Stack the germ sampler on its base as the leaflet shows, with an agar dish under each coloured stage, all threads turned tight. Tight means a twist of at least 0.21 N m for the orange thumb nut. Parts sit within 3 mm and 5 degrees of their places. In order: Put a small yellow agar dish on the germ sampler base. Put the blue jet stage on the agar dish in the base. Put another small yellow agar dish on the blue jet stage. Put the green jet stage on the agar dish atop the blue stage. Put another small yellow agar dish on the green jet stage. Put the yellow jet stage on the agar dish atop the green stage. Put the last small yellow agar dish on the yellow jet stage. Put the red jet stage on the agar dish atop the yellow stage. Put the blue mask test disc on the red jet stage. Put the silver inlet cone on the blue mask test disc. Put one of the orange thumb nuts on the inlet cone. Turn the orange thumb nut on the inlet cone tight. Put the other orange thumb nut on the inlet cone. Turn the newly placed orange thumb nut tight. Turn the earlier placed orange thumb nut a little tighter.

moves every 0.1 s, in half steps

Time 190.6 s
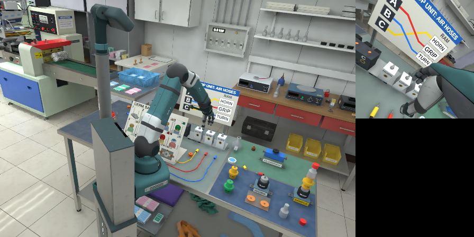C527 R561684583500600500562500579067t515506625i524588626m506588625e503577503

R592550451501520498500
R592550452500518500500
R592550452500518500500
R592550451501518498500
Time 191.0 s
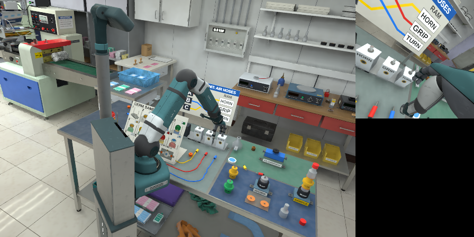C527 R579695574500600500572500569067t515506625i524588626m506588625e514583505

R592550451501518498500
R592550451500516500500
R587554452498516499500
R578562457501514498500
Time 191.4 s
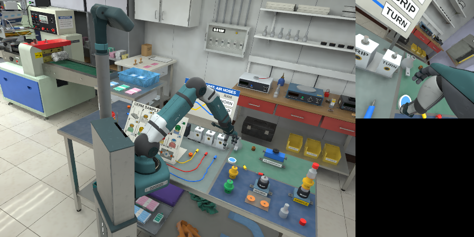C527 R598705564499600500580501560067t515506625i524588626m506588625e526592505

R557564468501510498500
R529564483
R510546494
R502522496
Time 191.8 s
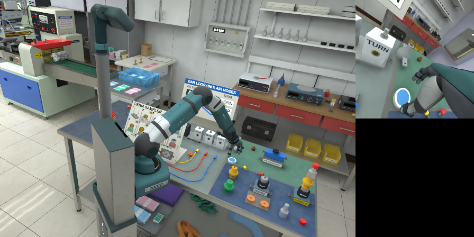C527 R605718560500600500583500556067t515506625i524588626m506588625e533601507

hold
hold
R500500500
R500510500
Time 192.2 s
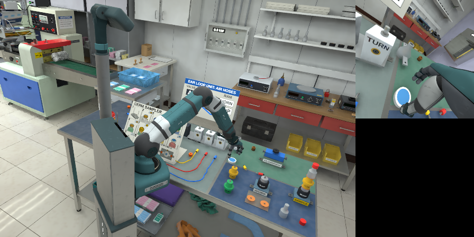C527 R605719560500600500583500556067t515506625i524588626m506588625e534602507

R498528499
R498542499t500503500i500496500m500495500
R498546499
R498534499m500495500
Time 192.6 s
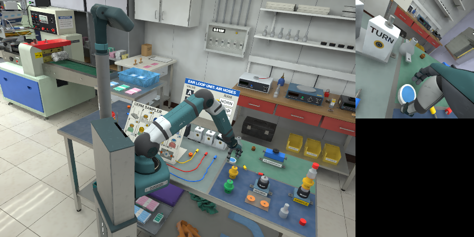C527 R605726560500600500582500557062t515508625i524585626m506584625e536606508

R498516499t500503500i500496500m500495500
Ri500496500m500495500
R500500500t500503500i500496500m500495500
Rt500503500i500495500m500495500
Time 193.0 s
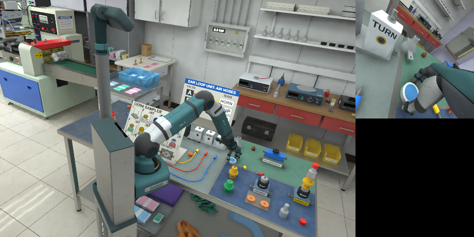C527 R605728560500600500582500557054t515511625i524581626m506578625e537607509

Rt500503500i500495500m500495500
Rt500504500i500495500m500495500
Rt500499500i500494500m501500500
Ri500494500m500501500
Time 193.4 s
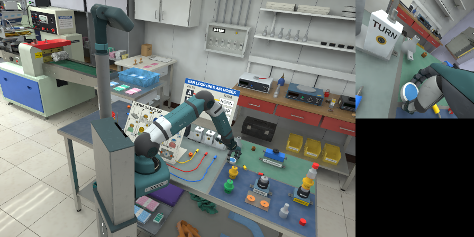C527 R605728560500600500582500557048t515512625i524575626m506575626e537608509

Rt500503499i500498499m500498499
Rt501510499i500498499m500495499
Rt501516498i499496499m500493498
Ri499494499
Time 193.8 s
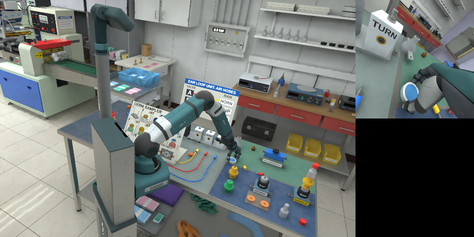C527 R605728560500600500582500557046t515513624i524574625m507574625e537608509

R500484500t500515498i499492499m500492498
R497454501
R479430510500498500500
R452424525500492500500
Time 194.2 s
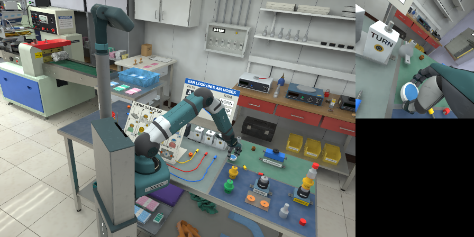C527 R604720561500600500582500557046t515513624i524573626m507574625e533602508

R426430539500486500500
R417436545500484500500
R411440547499484502500
R408442548499482502500
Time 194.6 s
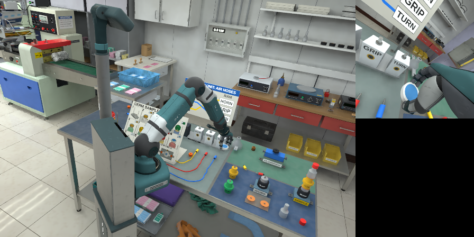C527 R588706569501600500576499565046t515513624i524573626m507574625e522590507

R408442549499482502500
R407442551500482500500
R407442551499482502500
R408442549499480502500t502514498
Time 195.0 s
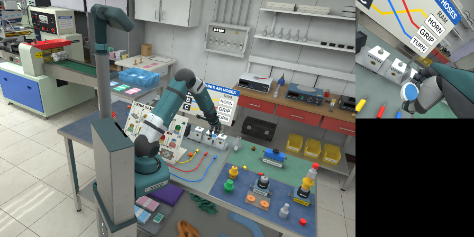C527 R569694578500600500566500575046t515513624i524573626m507574625e510581506

R409442550500480500500
R407442551500480500500
R407442551499480502500
R408440549499480502500
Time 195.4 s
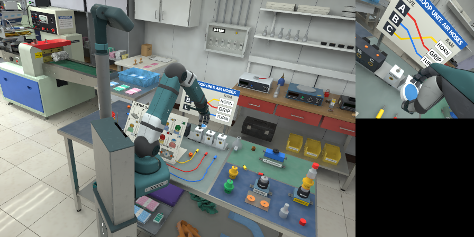C527 R551682588501600500555500584046t516513624i524573626m507574625e499576504

R408440549500480500500
R408440549502480501500
R405442550499480502500
R405442550499480502500
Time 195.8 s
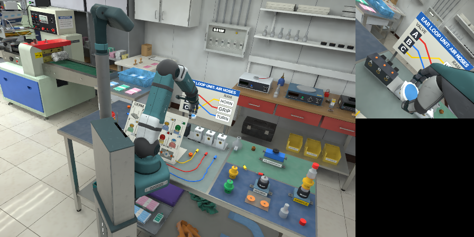C527 R532670598500600500542500591046t516513624i524573626m507574625e491572501

R408442549500480500500
R408442549502480501500
R405446546499482502500
R400450543499480502500
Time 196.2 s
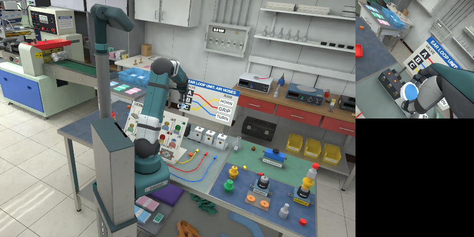C527 R514658607500600500529500596046t516513624i524573626m507574625e485571501

R394458540500480500500t500514499
R391466534502478501500
R387478528502478501500
R383488523500478500500
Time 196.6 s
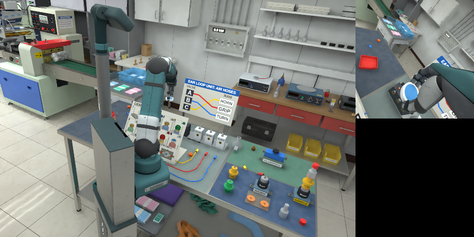C527 R492651615500600500514500599046t516513624i524573626m507573625e480571502

R380496520499478502500
R379500517499478502500
R380500515502478501500
R378500514502478501500
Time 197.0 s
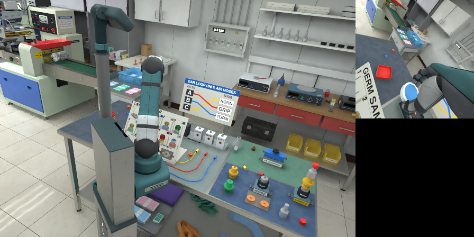C527 R469650618500600500498500600046t516513624i524573626m507573625e474572505

R378498514502480501500
R378500514499480502500
R380500515500480500500
R380500515500480500500
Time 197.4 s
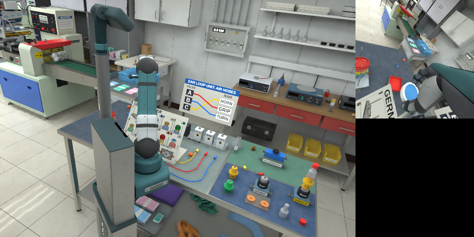C527 R444650621500600500483500599046t516513624i524573626m507573625e467575509

R381500514502480501500
R381500514502482501500
R381500514500482500500
R381500514500482500500
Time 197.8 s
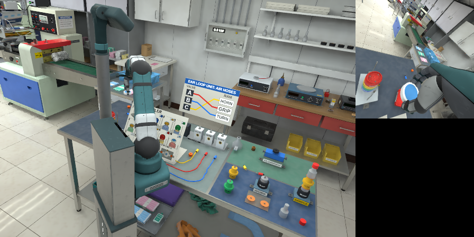C527 R421650625500600500469500595046t516513624i524573626m507573625e459580516

R381506514502482501500
R384518513502484501500
R401538510501488503500
R424562508501490503500
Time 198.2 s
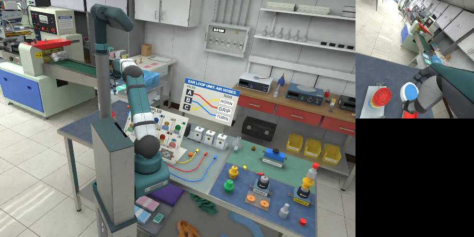C527 R398654628500600500459500591046t516513624i524573626m507573625e449590523

R453580505
R477590502500496500500
R490594497
R496596498
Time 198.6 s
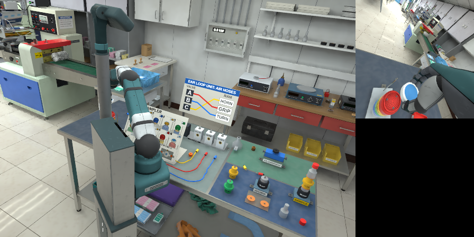C527 R391672628500600500456501590046t516513624i524573626m507573625e445596527

R500588500t500515498
R500574500
R501552498
R501524498
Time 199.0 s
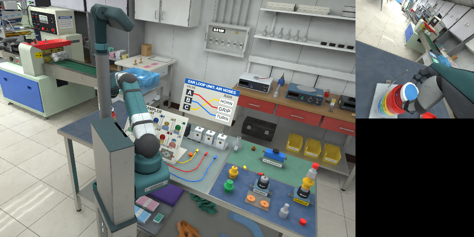C527 R391688628500600500456500590046t515513624i524573626m507573625e443601531

hold
hold
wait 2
R499508493502500501500
R499516488
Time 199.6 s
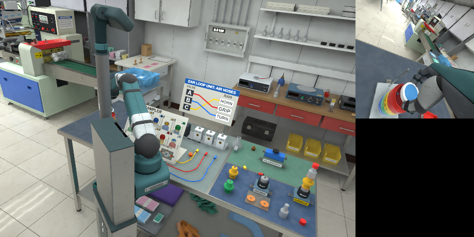C527 R391689628500600500456500590046t515513624i524573626m507573625e443601531

R498518490
R499516497
R500510500
hold
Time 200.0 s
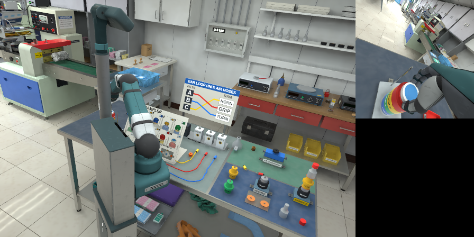C527 R391692627500600501456499590046t515513624i524573626m507573625e443602531

R501502498
hold
Rt500511499i500495499m500495499
Rt500504500i500498500m500498500
Rt500499500i500501500m500501500
Rt500497500i500503500m500503500
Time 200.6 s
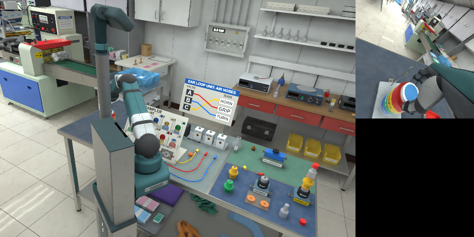C527 R391692627500600501455499590048t515511625i524574626m507574625e443602531

Rt500495500i500505500m500505500
Rt500490500i499515500m500515501
Rt500494500i500512500
Rt500499500m500508500
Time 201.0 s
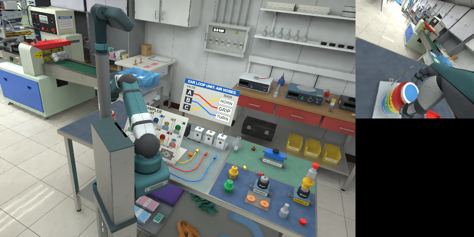C527 R391693627500600500456500590069t515503625i524586626m507587626e443602531

hold
Rt500502500
Rm500499500
Rt500501500
hold
R500494500t500505500i500495500m500494500
R500470500t500511500i500489500m500489500
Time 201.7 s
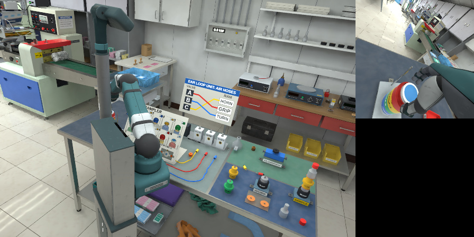C527 R391692627500600500456500590062t515508625i524585626m507584625e443602531

R500440500t500506500i500494500m500494500
R501412498t500504500i499499500
R501396498t500502500i500497500m500497500
R501390498t500503500
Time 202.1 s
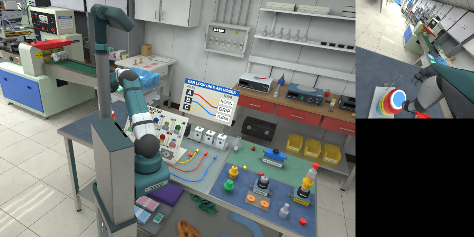C527 R391673627499600501456499590050t515514625i524579626m507578625e445596527

R500388500t500501500i500499500m500499500
R508390497t500507499i499497499m500497499
R521394497500504500500t500502500i500499500m500499500
R553418493499510502500t500504500i500497500m500497500
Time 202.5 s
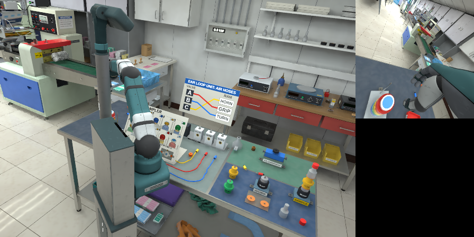C527 R394651626499600501457499590043t515518624i524576625m507576625e448590523

R582444492499514502500t500499500i501500500m500501500
R602478489497516501500
R608504490497518501500i500501500
R611518489499520502500
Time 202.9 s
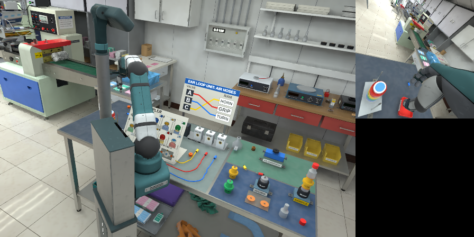C527 R414648624498600500469499595044t515518624i524576625m507576625e456582516

R613520490499520502500
R614520488499520502500
R614522488499520502500
R613522490499520502500
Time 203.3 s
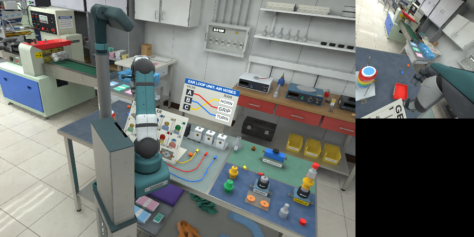C527 R437652622496600500483499599044t515518624i524576625m507577625e464576511

R615522491499522502500
R615520489499522502500
R615520489500522500500
R615520489500522500500
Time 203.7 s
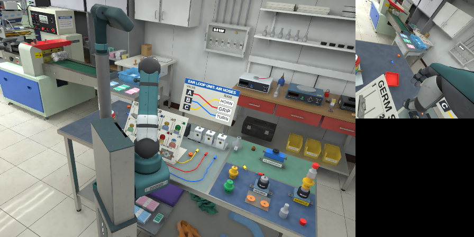C527 R460656620495600501499499600044t515518624i524576625m507577625e471574508

R614520488499522502500
R614520488499524502500
R616520487499524502500
R616520487500524500500
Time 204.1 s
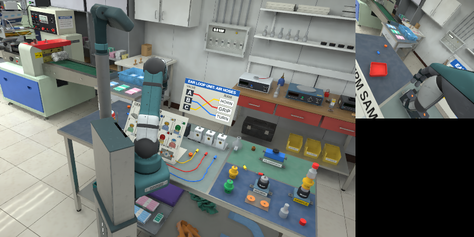C527 R482661617494600501516500599044t515518624i524576625m507577625e477573507

R616522487500522500500
R614522488502524501500
R615522486502524501500
R615520486500524500500
